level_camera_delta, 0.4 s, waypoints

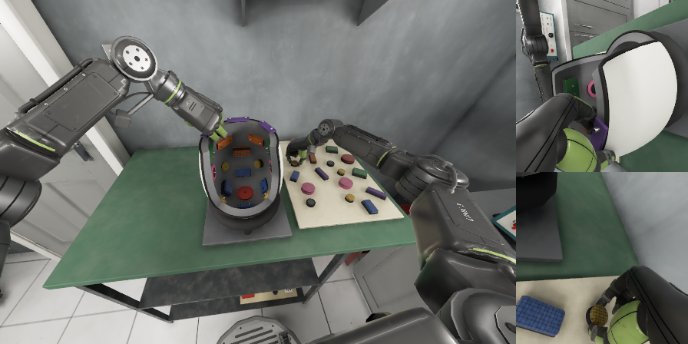R 160 483 583, 5 100 7, -81 0 58, 11, tips 14 27 124, 16 64 125, 7 43 70, -10 40 62, -21 39 56. L -126 252 431, 8 77 64, -85 -28 45, 15, tips 14 -29 124, 23 -59 125, 5 -59 124, -10 -43 56, -22 -42 51. Base. Camera 509, 0 68 73, 100 0 0

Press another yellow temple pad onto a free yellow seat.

R500480500500500500489t503506499i501492498m500500496r500500496l500500497 L503502499500501500486t508447467i497525487m500522486r500501500l500500500 B500500500
